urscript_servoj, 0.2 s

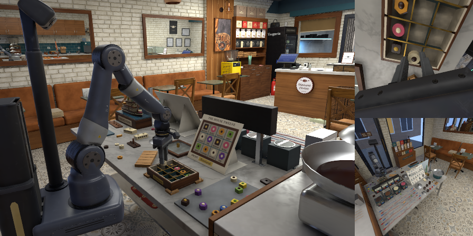R joints -16 25 107 0 47 64, 402 99 68, 0 0 -100, -74 -67 0, 27. Torso joints 445. Base. Camera 19 -913 561, 40 88 -26, 91 -42 -3
servoj([-0.2803, 0.4437, 1.8719, 0.0038, 0.8282, 1.1146])
rq_move(192)
set_torso([0.445])
set_base([0.000, 0.000, 0.0000])

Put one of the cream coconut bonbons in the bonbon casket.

servoj([-0.2798, 0.4759, 1.8854, 0.0039, 0.7825, 1.1137])
rq_move(194)
set_base([0.000, 0.000, 0.0001])
